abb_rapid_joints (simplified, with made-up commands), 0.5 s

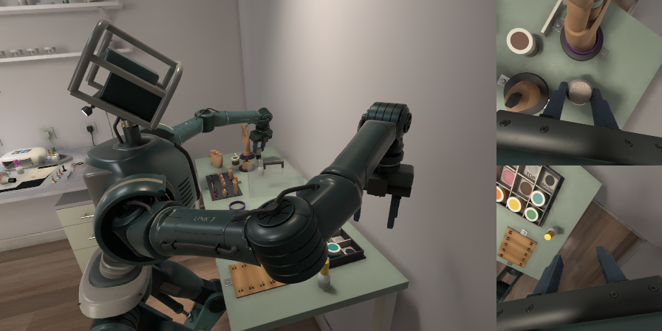R joints 112 49 -94 81 -77 105 -13, 505 -302 240, -1 0 -100, 73 -68 0, 53. L joints 94 54 -105 46 -101 87 -80, 516 609 70, -11 33 -94, 95 30 0, 37. Torso joints 293. Base. Camera 153 -710 596, 20 89 -41, 96 -25 -7
T_ROB_R: MoveAbsJ [111.7,48.6,-93.6,81.4,-77.3,104.9,-12.8], v10, fine, tool0;
T_ROB_R: g_MoveTo 53.5;
T_ROB_L: MoveAbsJ [93.8,54.3,-104.6,45.5,-100.6,86.6,-80.1], v10, fine, tool0;
T_ROB_L: g_MoveTo 37.4;
Set_torso [293.0];
Set_base [0.0,0.0,0.0];

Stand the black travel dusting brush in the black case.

T_ROB_R: MoveAbsJ [111.7,48.6,-93.6,81.4,-77.3,104.8,-12.8], v10, fine, tool0;
T_ROB_L: MoveAbsJ [103.5,56.3,-104.2,64.3,-96.6,95.8,-85.8], v300, fine, tool0;
T_ROB_L: g_MoveTo 35.5;
Set_base [0.0,0.2,0.0];
